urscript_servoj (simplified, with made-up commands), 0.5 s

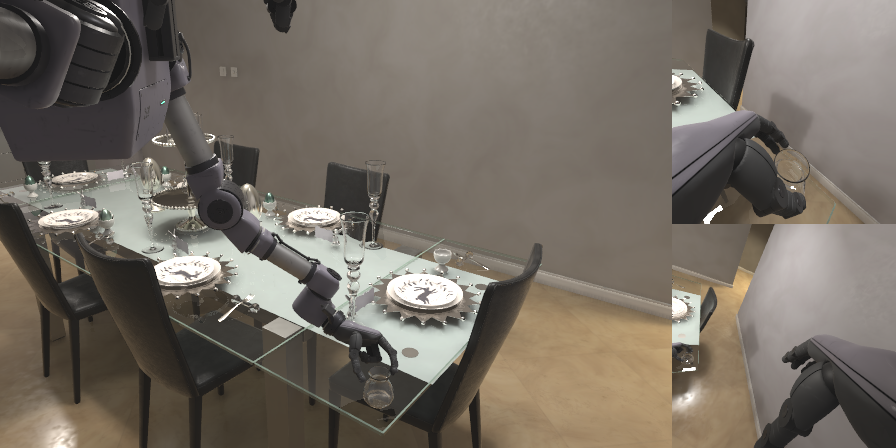R joints 62 98 134 -66 103 -135, 216 -313 809, 0 0 -100, 100 0 0, 96, tips 15 -12 123, 26 105 124, 5 106 125, -16 106 122, -40 102 103. L joints 13 1 40 92 -26 -47, 481 107 72, 19 -72 -67, -97 -25 0, 64, tips 15 -8 124, 24 -86 125, 5 -87 125, -11 -40 66, -27 -37 60. Torso joints 786. Base. Camera 260 -829 791, 12 93 -35, 99 -13 0
right: servoj([1.0904, 1.7149, 2.3398, -1.1571, 1.7917, -2.3590])
right: rq_move(0)
right: set_thumb([0.015, -0.012, 0.123])
right: set_index([0.026, 0.105, 0.124])
right: set_middle([0.005, 0.106, 0.125])
right: set_ring([-0.016, 0.106, 0.122])
right: set_little([-0.040, 0.102, 0.103])
left: servoj([0.2338, 0.0160, 0.6936, 1.6104, -0.4501, -0.8249])
left: rq_move(86)
left: set_thumb([0.015, -0.008, 0.124])
left: set_index([0.024, -0.086, 0.125])
left: set_middle([0.005, -0.087, 0.125])
left: set_ring([-0.011, -0.040, 0.066])
left: set_little([-0.027, -0.037, 0.060])
set_torso([0.786])
set_base([0.000, 0.000, 0.0000])

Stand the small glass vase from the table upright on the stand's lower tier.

left: servoj([0.2994, 0.0229, 0.5537, 1.7628, -0.4647, -0.9913])
left: rq_move(130)
left: set_thumb([0.015, -0.017, 0.124])
left: set_index([0.024, -0.077, 0.125])
left: set_middle([0.005, -0.078, 0.125])
